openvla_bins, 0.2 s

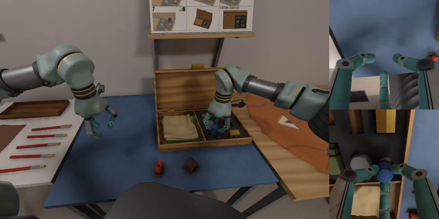R 230 79 600, 4 80 60, -42 56 -71, 26, tips 0 -19 146, 19 11 146, -19 11 146. L -231 69 484, 0 76 65, 88 -31 36, 39, tips 0 28 146, 24 -14 146, -24 -14 147. Base. Head 15 40. Camera 526, 0 -76 -65

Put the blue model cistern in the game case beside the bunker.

129 129 127 129 127 128 20 128 128 128 128 128 128 128 128 128 128 128 128 128 128 128 70 128 128 128 128 128 128 128 128 128 128 128 128 128 128
